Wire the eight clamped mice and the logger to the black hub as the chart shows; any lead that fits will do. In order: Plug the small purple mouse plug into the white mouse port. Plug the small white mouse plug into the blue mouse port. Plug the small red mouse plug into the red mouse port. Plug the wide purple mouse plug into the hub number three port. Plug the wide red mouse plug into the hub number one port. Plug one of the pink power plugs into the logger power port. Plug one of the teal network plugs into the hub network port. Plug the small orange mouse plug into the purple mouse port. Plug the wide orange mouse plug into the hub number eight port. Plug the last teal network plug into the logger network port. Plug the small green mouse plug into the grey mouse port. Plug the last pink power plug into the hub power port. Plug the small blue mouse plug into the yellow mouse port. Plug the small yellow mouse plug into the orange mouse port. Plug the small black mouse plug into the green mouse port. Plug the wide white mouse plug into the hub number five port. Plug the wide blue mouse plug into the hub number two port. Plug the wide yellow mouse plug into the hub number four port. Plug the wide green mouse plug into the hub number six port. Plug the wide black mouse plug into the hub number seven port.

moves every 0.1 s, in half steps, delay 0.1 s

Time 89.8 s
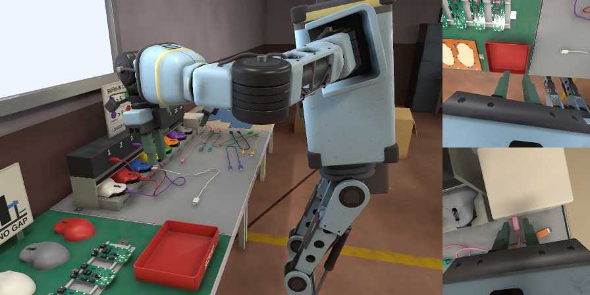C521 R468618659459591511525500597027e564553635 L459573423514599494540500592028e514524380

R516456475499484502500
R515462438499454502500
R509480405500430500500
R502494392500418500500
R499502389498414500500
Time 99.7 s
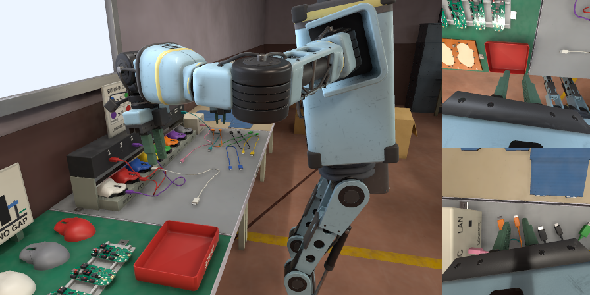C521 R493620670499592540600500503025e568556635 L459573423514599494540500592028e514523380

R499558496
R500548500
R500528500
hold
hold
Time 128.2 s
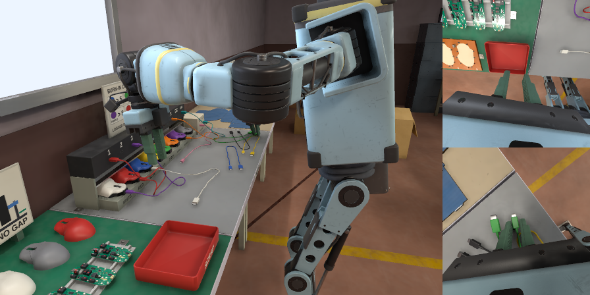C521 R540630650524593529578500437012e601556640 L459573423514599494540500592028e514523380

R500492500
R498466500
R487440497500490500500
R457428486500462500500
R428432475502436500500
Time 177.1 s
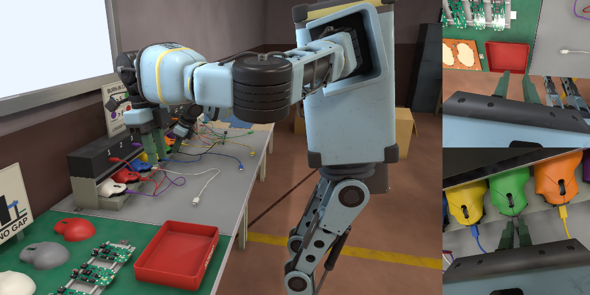C521 R445620564460591511525499597011e537570589 L459573423514599494540500592028e514523380

hold
R500500500500500500500
hold
hold
hold
R500500500500500500518
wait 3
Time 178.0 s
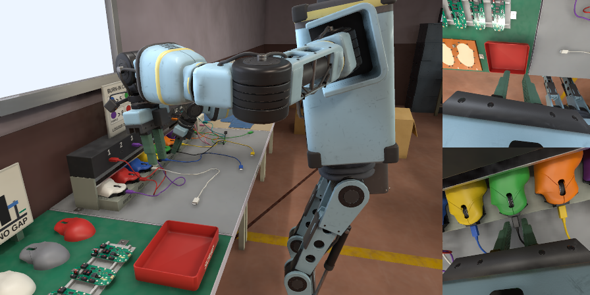C521 R445620565461591511525499597029e537569590 L459573423514599494540500592028e514523380

R501494498500500502500
R513472493501496504500
R528454481500484502500
R550460454500456498500
R571476429499426494500
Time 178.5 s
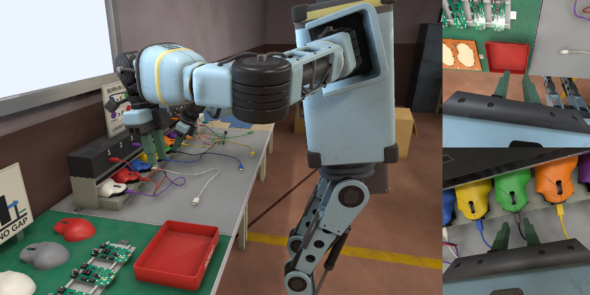C521 R449613561458591507516499599029e540571594 L459573423514599494540500592028e514523380

R580490418500412494500
R579496414500408494500
R579500412502408493500
R577500415502408493500
R577500415503406495500e484484500
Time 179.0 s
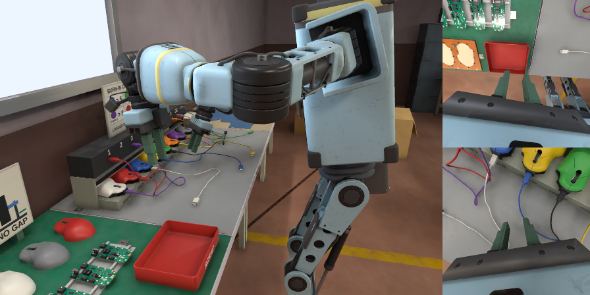C521 R469611539470593479440499580029e544571600 L459573423514599494540500592028e514523380

R574500417503410495500
R560498433503428497500
R544500452503448497500
R523500476501472498500
hold
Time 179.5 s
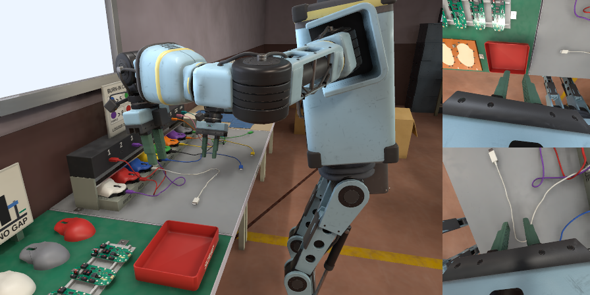C521 R485611522491595469404500528029e539568597 L459573422514599494540500592028e514523380

hold
hold
B500502500
B500506500
B500511500
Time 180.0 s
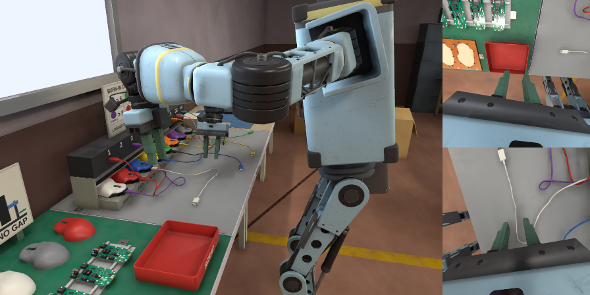C521 R485611521492594468404500526029e539568596 L459573422514599494540500592028e514523379

B500517500
B500523500
B500528500
B500531500
B500533499
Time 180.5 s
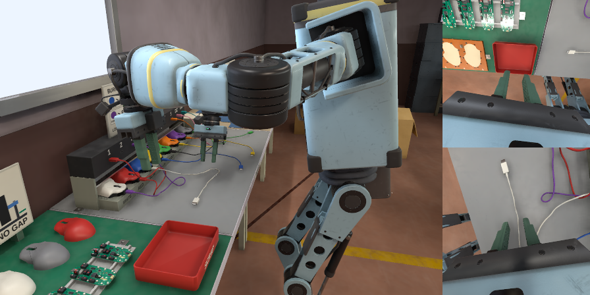C521 R482611510492594468404500527029e536568584 L456573411514599494540500592028e511523367

B500535499
B500536500
B500536500
B500535500
B500533499
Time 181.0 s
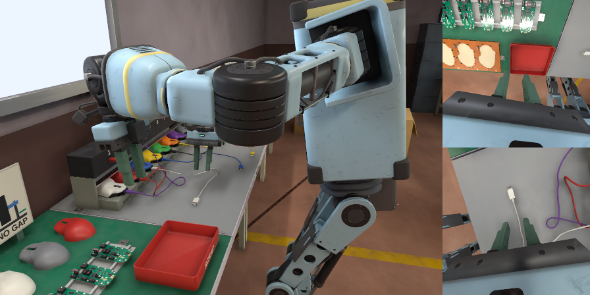C521 R478611492492595468404500527029e531568566 L452573393514599494540500592028e506523349

B500530500
B500526500
B500521500
B500516499
B500511500
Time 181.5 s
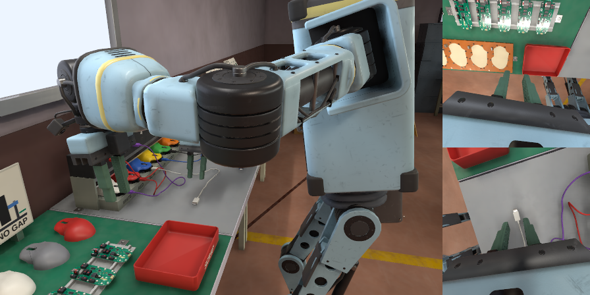C521 R474611478492595469404500527029e528568553 L448573379514599494540500592028e503523336

hold
hold
hold
hold
hold
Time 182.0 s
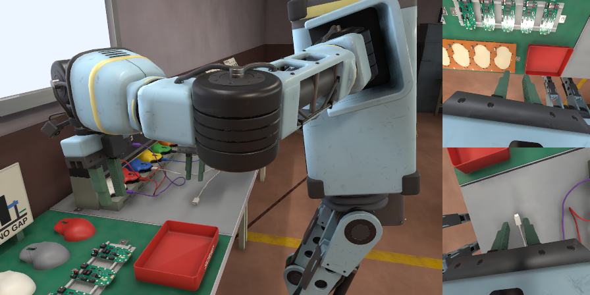C521 R474611477492594468404500527029e528568552 L448573378514599494540500592028e502523335

hold
hold
hold
R501516504
R503534503
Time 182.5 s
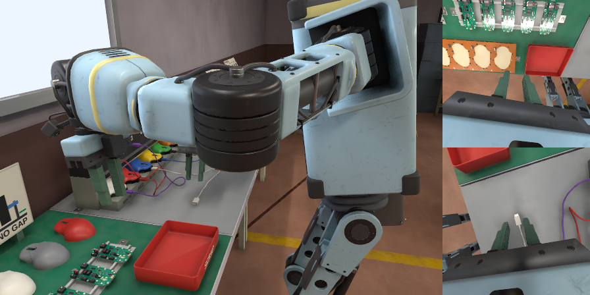C521 R474612477491594468404500527029e528568552 L448573377514599494540500592028e502523335

R503540503
R500534502
R500520500
R500508500
hold
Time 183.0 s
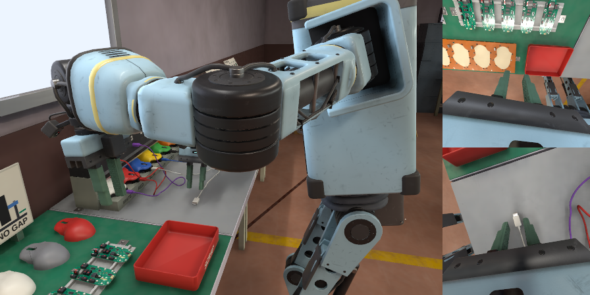C521 R474620477492594468404500527029e530571551 L448573377514599494540500592028e502523335

R500500500
R500502500
R500520502495496503500
R502538501489492505500
R503546503488492503500
R500540502492494502500
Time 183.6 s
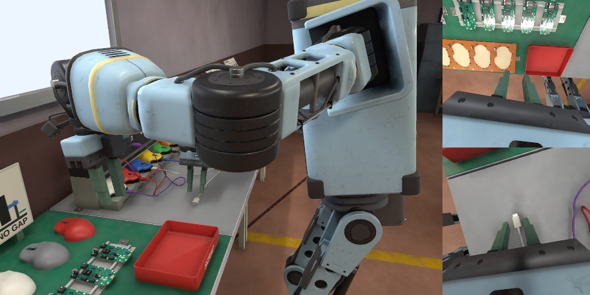C521 R474625477491593463403500523029e534573552 L448573377514599494540500592028e502523335

R500532502
R500522500
R500512500
hold
R500508500500500500500
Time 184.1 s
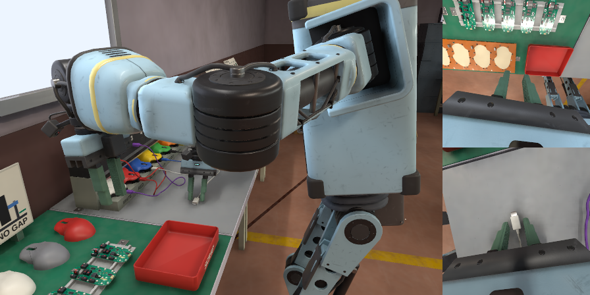C521 R474630478491592461402500521030e535574552 L448573377514599494540500592028e502523335

hold
R500508500500500500470
hold
hold
hold
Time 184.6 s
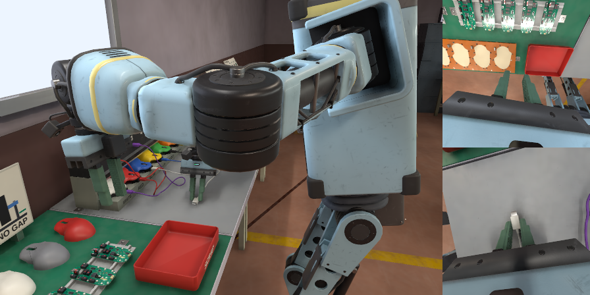C521 R474630478491591460402500521016e535574552 L448573377514599494540500592028e502523335

R501504498
R502478500
R499446502500502500500
R487416522500514502500
R479408547500528500500
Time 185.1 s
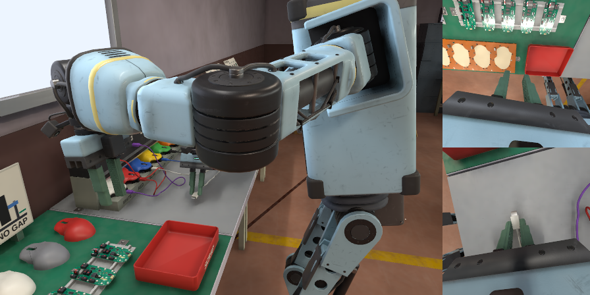C521 R473620479489592461403499525016e534572555 L448573377514599494540500592028e502523335

R467424574498546499500
R456446594498558499500
R452458603500564500500
R450458605500566500500
R452460605500566500500
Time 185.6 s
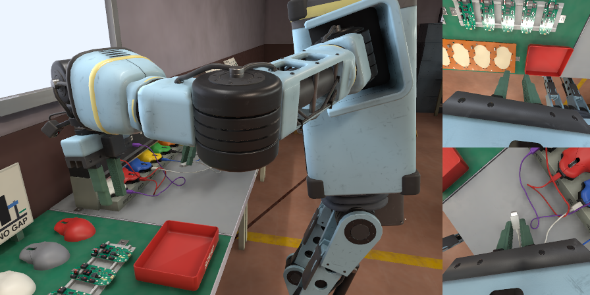C521 R463604504471591471429500570016e538567567 L448573377514599494540500592028e502523335

R453462607500566500500
R451462607500566502500
R451464607500566502500
R449470608500568500500e491478513
R449474608500568500500
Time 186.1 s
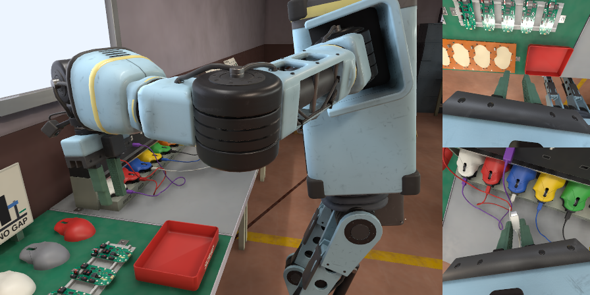C521 R450594532459591493483500598016e538563572 L448573377514599494540500592028e502523335

R444478605500564502500
R441488593500558500500
R442504564500538500500
R448516532
R469516510502502501500
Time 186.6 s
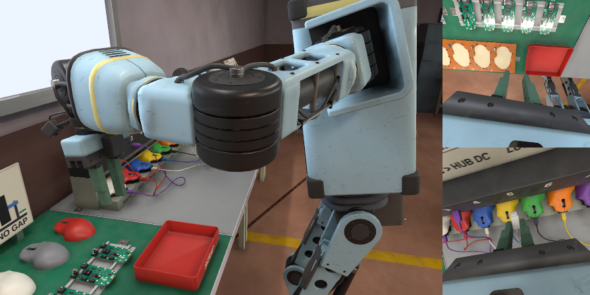C521 R435593553459591509524501597016e530558568 L448573377514599494540500592028e502523335

hold
R500502498
hold
hold
R492508500500500498500
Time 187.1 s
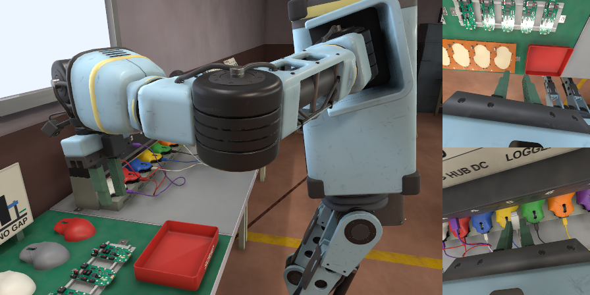C521 R434593553458590510524500597016e530558567 L448573377514599494540500592028e502523335

R485514500499500496500
R482512501
R483504504
R484504504
R486506503
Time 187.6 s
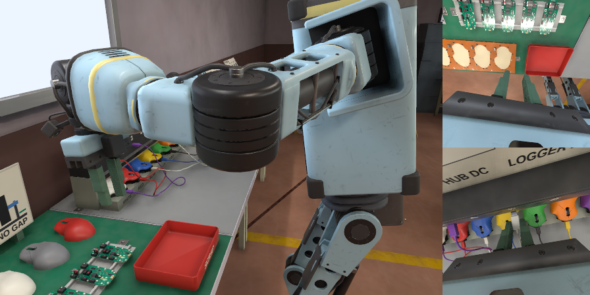C521 R429596554460591510524500597016e526557564 L448573377514599494540500592028e502523335

R479502505
R473502507
R477502506
R488502503
R496502501
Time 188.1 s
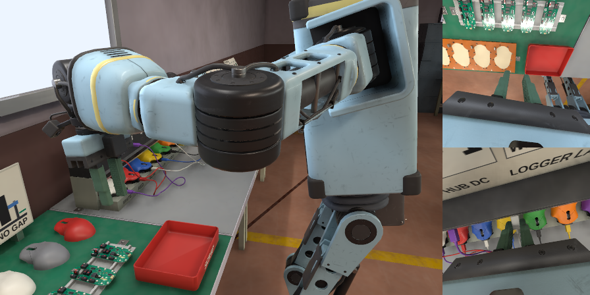C521 R427596555461592510524500597015e524555562 L448573377514599494540500591028e502523335

hold
hold
R498500500500500500500
hold
hold
hold
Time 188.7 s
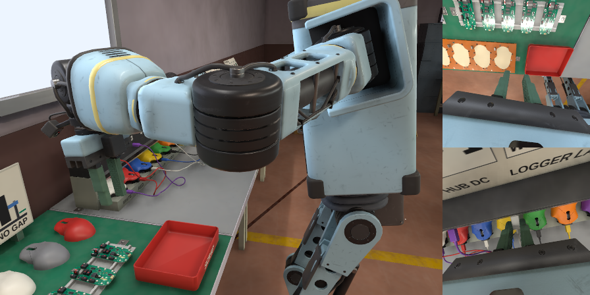C521 R427596555461592510524500597015e524555563 L448573377514599494540500592028e502523335

R500500500
hold
hold
hold
R500500500500500500514
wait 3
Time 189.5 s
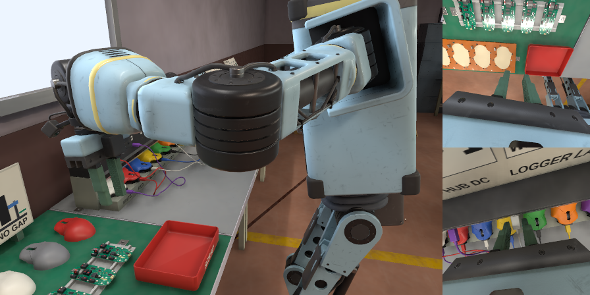C521 R427596555461591510524500597029e524555563 L448573377514599494540500592028e502523335

hold
R506486499500498502500
R517464496
R546460495500482502500
R582478490500458500500
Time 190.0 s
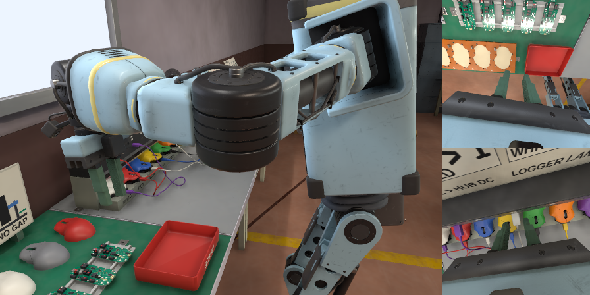C521 R430591554459591509522500598029e525555565 L448573377514599494540500592028e502523335

R607502490500440500500
R613518490498434500500
R613530488498432500500
R612536486498432499500
R613538488500432498500
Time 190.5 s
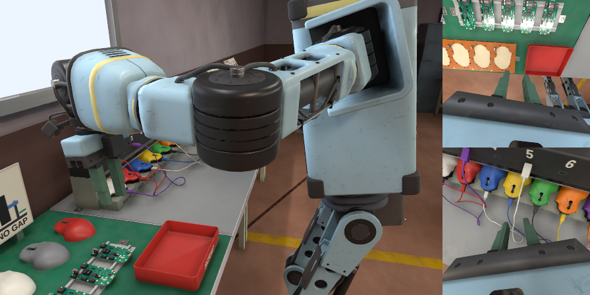C521 R461595550461591484461500592029e553560585 L448573377514599494540500592028e502523335

R613540488500430500500
R613540488498430500500
R613538488498432499500
R610538487498432499500
R612540486498432500500
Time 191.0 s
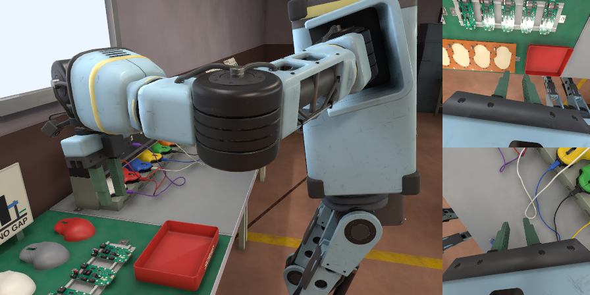C521 R490605547478591464414500552029e574555594 L448573377514599494540500592028e502523335

R611540489498434500500
R607542490500436500500
R582544492500450498500
R548548494500470498500
R518538498500486500500
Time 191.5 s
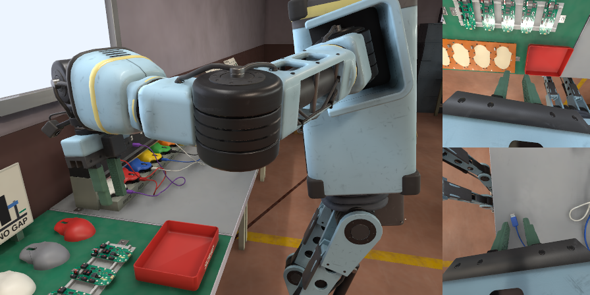C521 R514616544498590457400500506029e584551597 L448573377514599494540500592028e502523335

R506518499
hold
hold
R500504500
R500520500
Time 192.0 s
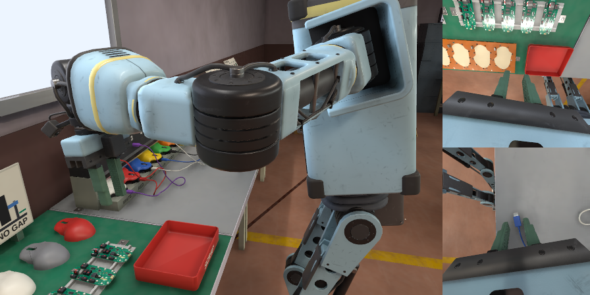C521 R514619544498590457400500504029e584552597 L448573377514599494540500592028e502523335

R500538498
R501544498
R501542498502500500500
R502534500
R500524498
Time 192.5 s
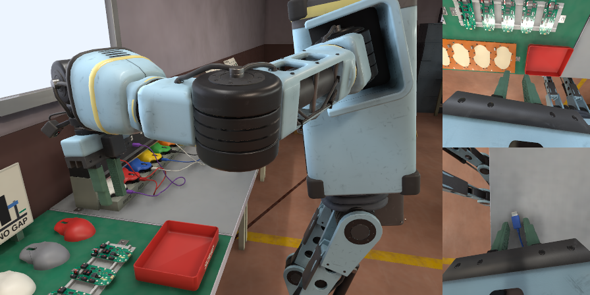C521 R515629544499591458400500504029e583557594 L448573377514599494540500592028e502523335

R500512500500500500500
hold
hold
hold
R500506500500500500471
hold
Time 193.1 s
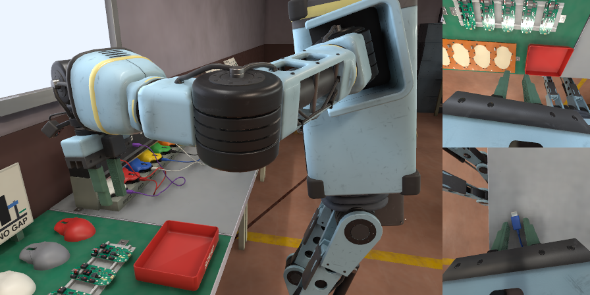C521 R515630544499591458400500504029e584557594 L448573377514599494540500592028e502523335

hold
hold
R500502500
R498478499
R491448496500504500500
